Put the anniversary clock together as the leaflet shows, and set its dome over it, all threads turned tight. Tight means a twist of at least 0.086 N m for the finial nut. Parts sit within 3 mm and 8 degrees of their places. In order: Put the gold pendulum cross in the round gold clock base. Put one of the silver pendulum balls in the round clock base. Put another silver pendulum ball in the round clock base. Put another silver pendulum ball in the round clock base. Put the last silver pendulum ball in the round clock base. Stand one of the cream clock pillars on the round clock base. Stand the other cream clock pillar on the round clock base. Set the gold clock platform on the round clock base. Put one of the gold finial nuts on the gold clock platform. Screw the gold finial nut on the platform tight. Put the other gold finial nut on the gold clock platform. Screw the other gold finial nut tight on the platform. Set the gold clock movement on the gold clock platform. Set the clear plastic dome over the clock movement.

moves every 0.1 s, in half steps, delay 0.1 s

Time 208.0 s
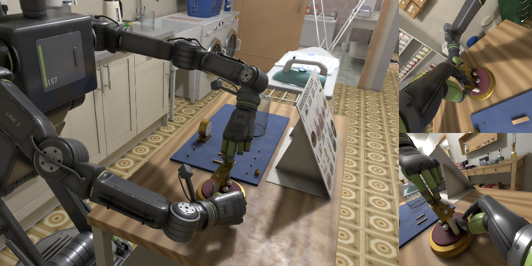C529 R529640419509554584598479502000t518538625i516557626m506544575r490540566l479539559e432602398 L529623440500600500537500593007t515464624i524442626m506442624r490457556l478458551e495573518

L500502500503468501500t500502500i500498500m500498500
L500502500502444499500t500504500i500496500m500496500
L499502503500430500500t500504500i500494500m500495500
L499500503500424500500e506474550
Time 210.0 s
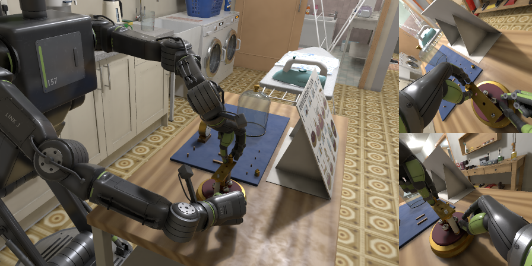C529 R529640419509554584598479502000t518538624i516557626m506544575r490540566l479539559e432602398 L529622440499600499431499428019t515470625i524436626m507436626r490460563l479461558e486567494

L499500503r500500502
hold
hold
hold
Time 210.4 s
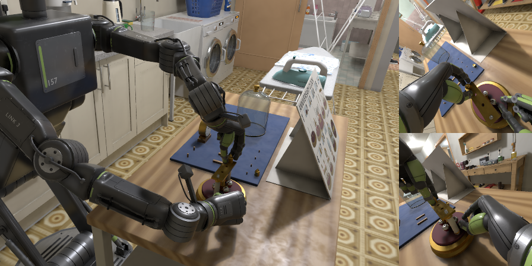C529 R529640419509554584598479502000t518538624i516557626m506544575r490540566l479539559e432602398 L529623440500600499433499426019t515470625i524436626m507436626r490460566l478461560e486568493

L502500499
hold
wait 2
L498498501500498500500t500494500i500506500m500506500
hold
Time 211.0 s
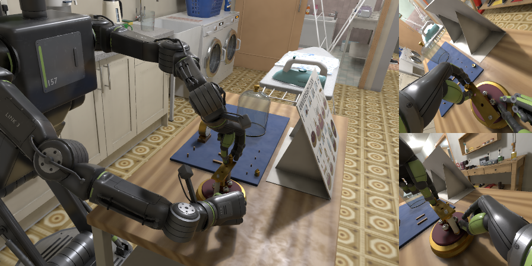C529 R529640419509554584598479502000t518538624i516557626m506544575r490540566l479539559e432602398 L529623439500600499433499426019t515470625i524436626m507436626r490460566l478461560e486568493

Lt500494500i499507500m500506500
L501498502500502500500t500494499i499502499m500501499
Rt481488501 Lt500497499i499503499m500502499
Lt501492497i499505498m499504498r500500498l501500499
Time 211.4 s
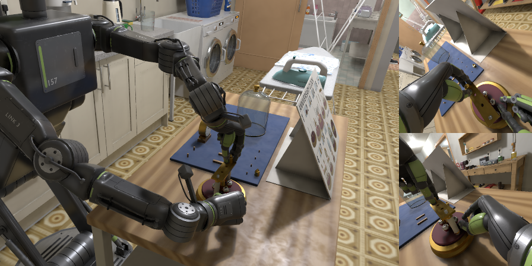C529 R529640419509554584598479502000t518538624i516557626m506544575r490540566l479539559e432602398 L529623439499600499433499426009t515465625i524441626m507441626r490460566l478461560e486568492

Lt501489496i499508498m499507497r500500497l501500497
Lt501488496
Lr500500497
Lr500500497l501500497
Rt481487500 L499498503
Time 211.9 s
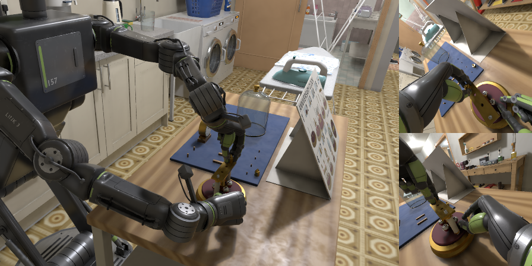C529 R529640419509554584598479502000t518538625i516557626m506544575r490540566l479539559e432602398 L529623439500600499433499426007t515464624i524442626m506442625r490460563l479461557e486568493

Lr500500497
Lm500505498r500500497l500500498
L499496503
hold
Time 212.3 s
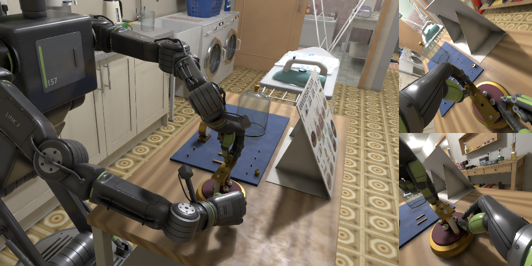C529 R529640419509554584598479502000t518538625i516557626m506544575r490540566l479539559e432602398 L529623439500600499433499426007t514464624i524442626m506442625r490460560l479461554e486568493

Lr500499498l500499498
L498498501500516500500
L498498501500544500500e523490540
L499498503501570502500r499499499l500499499
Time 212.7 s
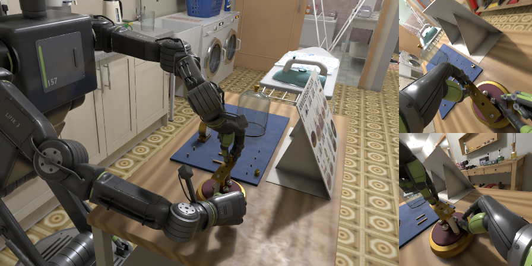C529 R529640419509554584598479502000t518538625i516557626m506544575r490540566l479539559e432602398 L529623439499600499427499432007t515464624i524442626m506442625r491459557l479460552e487568494

Rt481486500 L499498503501588502500
L498498501500594500500e530488587
L498498501500598500500i498507497r500498499l500499500
L498500501501600502500
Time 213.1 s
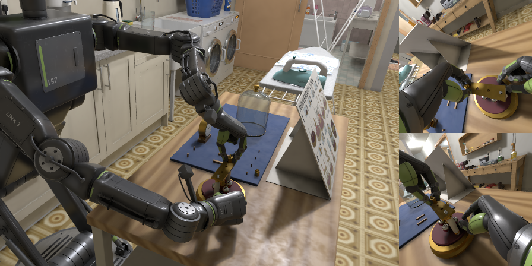C529 R529640419509554584598479502000t518537624i516557626m506544575r490540566l479539559e432602398 L529623440499600500400499492007t515464624i524442626m506442625r490459556l478459551e494565511

L497500499501598502500e511500577
L497500499500596500500
L499500498500592500500e503500552
L500500500500586500500
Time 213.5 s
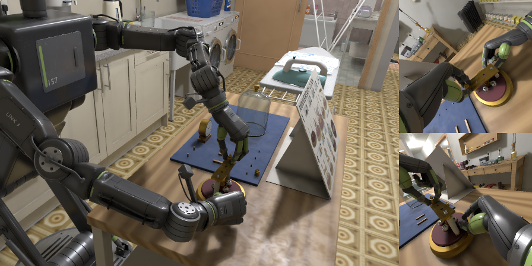C529 R529640419509554584598479502000t518537624i516557626m506544575r490540566l479539559e432602398 L529623440499600501421498561007t514464624i524442625m506442625r490457556l478458551e496565528

L502500499500580500500
Rt481488500 L502500499500576500500
L502500499500574500500
L502500499500576500500
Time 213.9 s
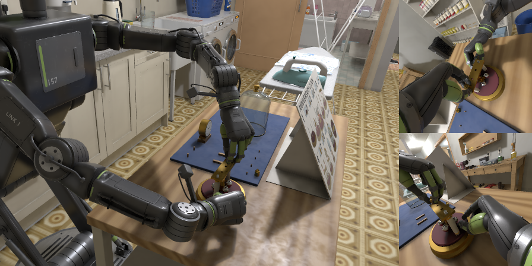C529 R529640419509554584598479502000t518537624i516557626m506544575r490540566l479539559e432602398 L529623440500600501468499595007t515464624i524442625m506443625r490457556l478458551e496567533

Rt481488499 L502500499500578500500
L502500499503578501500
L501500497503574501500
L499500498500548500500
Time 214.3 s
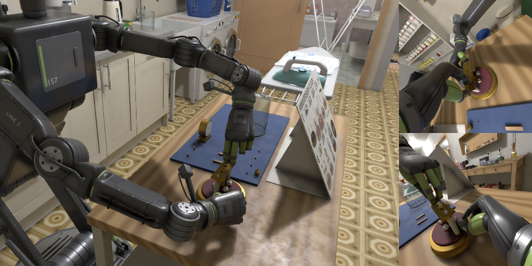C529 R529640419509554584598479502000t518537623i516557626m506544575r490540566l479539559e432602398 L530623440500600501524499597007t515464624i524442625m506443625r490457556l478458551e495572524

Rt482489501
Lt499488496i499506498m500503499
Rt482490501
Lt499491497i499505499m500502499
